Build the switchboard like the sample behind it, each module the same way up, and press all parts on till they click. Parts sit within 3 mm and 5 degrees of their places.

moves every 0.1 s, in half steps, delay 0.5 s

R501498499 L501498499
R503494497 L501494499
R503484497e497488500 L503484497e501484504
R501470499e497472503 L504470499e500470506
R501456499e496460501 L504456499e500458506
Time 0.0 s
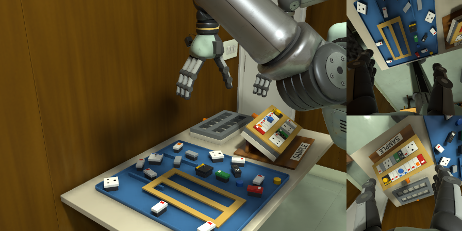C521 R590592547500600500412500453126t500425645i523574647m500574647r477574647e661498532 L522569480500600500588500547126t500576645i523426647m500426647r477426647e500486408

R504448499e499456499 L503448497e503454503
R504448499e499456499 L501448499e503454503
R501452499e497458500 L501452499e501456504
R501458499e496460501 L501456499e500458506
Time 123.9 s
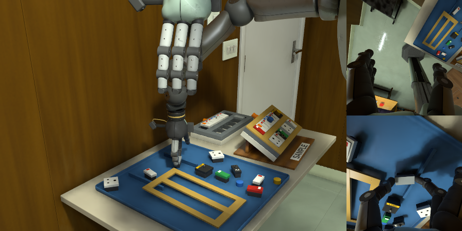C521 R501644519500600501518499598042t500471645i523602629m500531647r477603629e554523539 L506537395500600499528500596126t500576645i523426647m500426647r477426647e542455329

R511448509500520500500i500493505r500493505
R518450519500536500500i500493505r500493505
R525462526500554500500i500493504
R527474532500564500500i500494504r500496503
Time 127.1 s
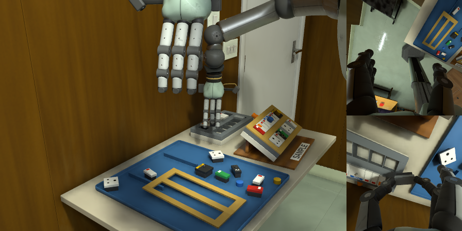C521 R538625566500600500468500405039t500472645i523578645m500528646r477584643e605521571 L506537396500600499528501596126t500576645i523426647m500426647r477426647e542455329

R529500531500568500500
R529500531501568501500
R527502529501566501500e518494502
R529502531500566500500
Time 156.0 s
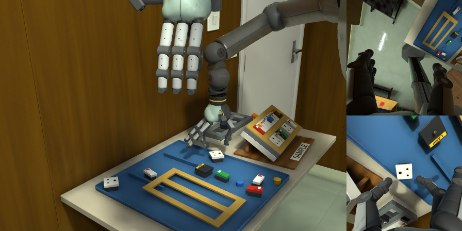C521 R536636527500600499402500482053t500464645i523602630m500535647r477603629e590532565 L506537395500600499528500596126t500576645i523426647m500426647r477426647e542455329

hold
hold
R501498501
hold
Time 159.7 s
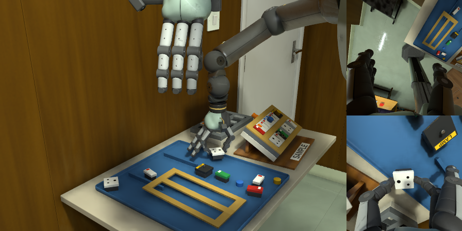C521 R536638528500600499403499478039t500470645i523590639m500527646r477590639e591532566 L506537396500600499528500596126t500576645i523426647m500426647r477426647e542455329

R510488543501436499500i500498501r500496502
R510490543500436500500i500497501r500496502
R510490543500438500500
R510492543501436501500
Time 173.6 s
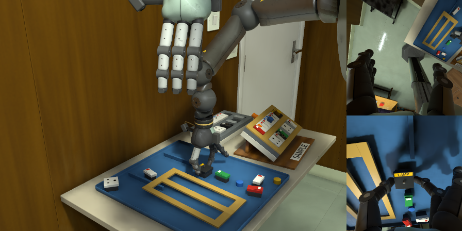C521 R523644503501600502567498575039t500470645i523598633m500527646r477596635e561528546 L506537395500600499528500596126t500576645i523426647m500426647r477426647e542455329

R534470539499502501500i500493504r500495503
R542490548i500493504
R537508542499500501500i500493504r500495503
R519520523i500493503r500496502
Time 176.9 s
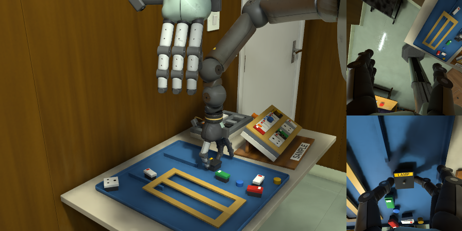C521 R532645513500600500567500574043t500469645i523577645m500529646r477581644e572527556 L506537395500600499527500596126t500576645i523426647m500426647r477426647e542455329

R503476500i500510492r500508494e497480500
R501486499r500506495e501496501
Ri500504496
Rr500502498
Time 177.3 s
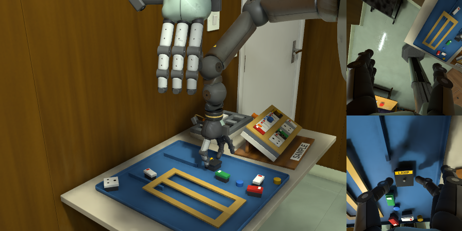C521 R532641513500600500567500574052t500464645i523590639m500534646r477591638e572524557 L506537396500600499528500596126t500576645i523426647m500426647r477426647e542455329

hold
hold
Ri500501500
hold
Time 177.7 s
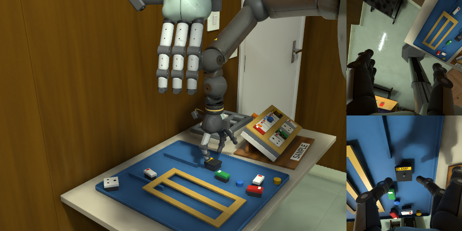C521 R532637513500600500567500574053t500464645i523601631m500535646r477601630e573522557 L506537395500600499527500596126t500576645i523426647m500426647r477426647e542455329

hold
R501496501500508500500
R503492500500520500500
R501490499500534500500
R501490499500546500500
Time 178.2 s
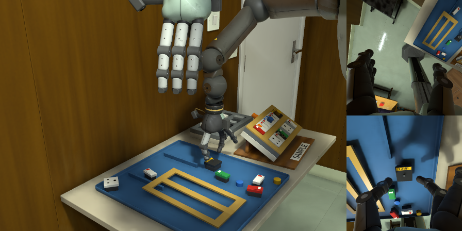C521 R532637513500600500567500574053t500464645i523603628m500535646r477602629e573522557 L506537395500600499527500596126t500576645i523426647m500426647r477426647e542455329

R501494499500556500500
R501494499500566500500e501502501
R503496500501570501500
R501496499501570501500
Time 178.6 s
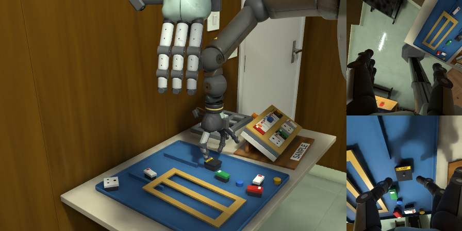C521 R532636513500600500577500563053t500464645i523603629m500535646r477602629e573522558 L506537395500600499528500596126t500576645i523426647m500426647r477426647e542455329

R501498499500570500500
R501498499500570500500
R501498499499570501500
R503498500500568500500
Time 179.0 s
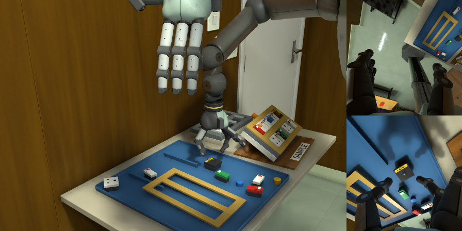C521 R531635513500600500598500520053t500464645i523603629m500535646r477602629e574524558 L506537395500600499528500596126t500576645i523426647m500426647r477426647e542455329

R503500500500560500500
R500502500501548501500
R501506499500532500500e497504497
R501508499500520500500
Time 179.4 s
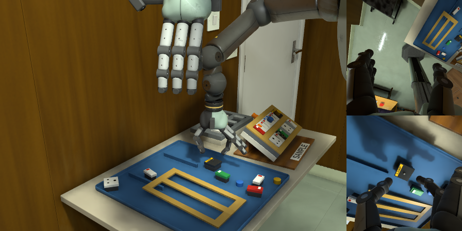C521 R531634513500600500595500468053t500464645i523603629m500535646r477602629e576527559 L506537395500600499528500596126t500576645i523426647m500426647r477426647e542455329

R500506500
R501504499
hold
hold
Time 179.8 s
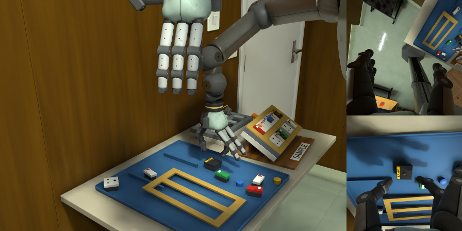C521 R531635513500600500576500435053t500464645i523603629m500535646r477602629e577529559 L506537396500600499528500596126t500576645i523426647m500426647r477426647e542455329

hold
hold
hold
hold
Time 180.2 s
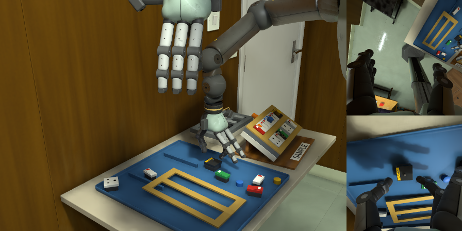C521 R531637513500600500574500433053t500464645i523603629m500535646r477602629e576529559 L506537395500600499527500596126t500576645i523426647m500426647r477426647e542455329

R503512500
R504524502
R504530502
R504530502
R503522500
R503512500
hold
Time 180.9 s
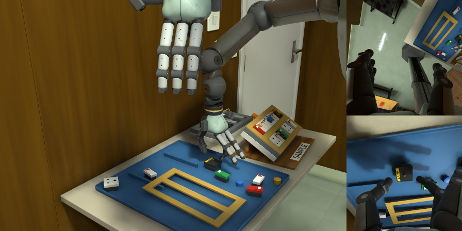C521 R531639513500600500574500433053t500464645i523603629m500535646r477602629e576531558 L506537395500600499528500596126t500576645i523426647m500426647r477426647e542455329

hold
hold
Rt500503500m500497500
Rt500505500m500496500
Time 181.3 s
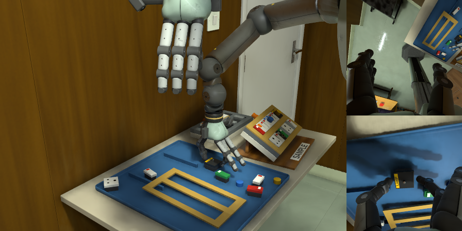C521 R532644513500600500574500433053t500464645i523603629m500535646r477602629e576533557 L506537396500600499527500596126t500576645i523426647m500426647r477426647e542455329

hold
Rt500505500m500496500
Rt500504500m500496500
Rt500504500m500496500
Rt500500501m500500501
Rt500507499i500498501m500489498r500498502
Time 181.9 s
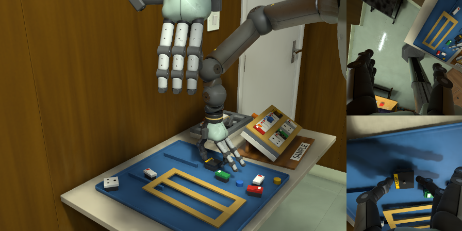C521 R532644513500600500574500433048t500467645i523603629m500532646r477602629e576533557 L506537395500600499528500596126t500576645i523426647m500426647r477426647e542455329

Rt500514496i500495504m500478493r500496503
Rt500519493i500494505m500471489r500494505
R501492499i500494505m500473490r500494505
R503478500t500520494i500494505m500471490r500494505
R503460509i500493505r500493505
R502444523i500493505r500493504
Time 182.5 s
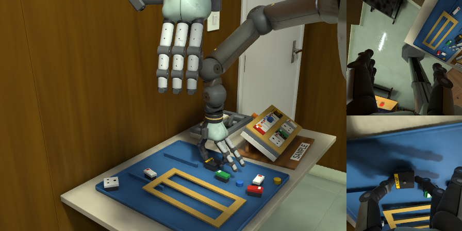C521 R532644513500600500574500433040t500471645i523600631m500528646r477601630e576533557 L506537395500600499528500596126t500576645i523426647m500426647r477426647e542455329

R503444547i500493504r500493504
R503452579500498500500i500494504r500493504e542462530
R506464602i500495503r500494503e550466530
R507474606500498500500i500495503r500495503e552478526
